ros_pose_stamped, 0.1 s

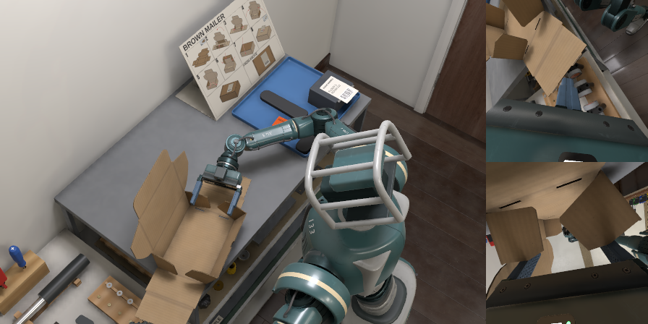R 449 2 87, -14 96 -24, -99 -13 7, 109. L 414 398 22, 9 -69 -72, -45 62 -65, 0. Base. Camera -81 859 1666, 27 -53 -80, -88 -47 2
right_pose: {position: {x: 0.4494, y: 0.0024, z: 0.0874}, orientation: {x: -0.579, y: 0.535, z: 0.479, w: 0.386}}
right_gripper: {position: 0.1092}
left_pose: {position: {x: 0.4135, y: 0.3983, z: 0.0217}, orientation: {x: 0.231, y: -0.898, z: 0.373, w: 0.043}}
left_gripper: {position: 0.0000}
base: {forward: 0.0000, left: 0.0000, turn_left: 0.000}

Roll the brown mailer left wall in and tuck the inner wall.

right_pose: {position: {x: 0.4493, y: 0.0024, z: 0.0765}, orientation: {x: -0.582, y: 0.534, z: 0.475, w: 0.387}}
right_gripper: {position: 0.1099}
left_pose: {position: {x: 0.4143, y: 0.3981, z: 0.0211}, orientation: {x: 0.231, y: -0.898, z: 0.373, w: 0.044}}
left_gripper: {position: 0.0001}
base: {forward: -0.0001, left: -0.0001, turn_left: 0.000}
